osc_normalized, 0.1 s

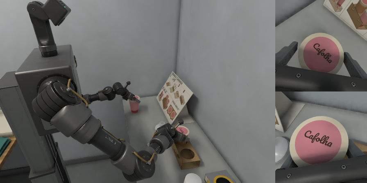R 667 -83 94, 70 32 -64, 42 -91 0, 85. L 516 406 124, 63 27 -73, 39 -92 0, 109. Base. Camera 177 -792 863, 26 84 -47, 95 -32 -4

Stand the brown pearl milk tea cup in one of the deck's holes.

[0.000, 0.000, 0.000, 0.000, 0.000, 0.000, -0.89, 0.000, 0.000, 0.000, 0.000, 0.000, 0.000, -0.27, 0.000, 0.000, 0.000]
